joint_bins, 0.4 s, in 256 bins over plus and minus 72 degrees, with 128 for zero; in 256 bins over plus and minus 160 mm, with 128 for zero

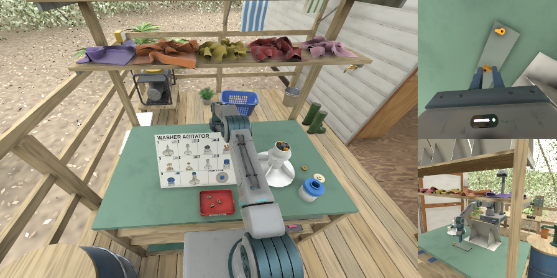R joints -3 74 2 45 -2 61 -115, 761 49 74, 0 1 -100, -87 -49 -1, 21. Torso joints 611. Base. Camera 5 146 824, 70 -4 -71, -6 -100 0

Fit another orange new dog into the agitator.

140 116 127 143 130 125 130 0 128 128 128 128
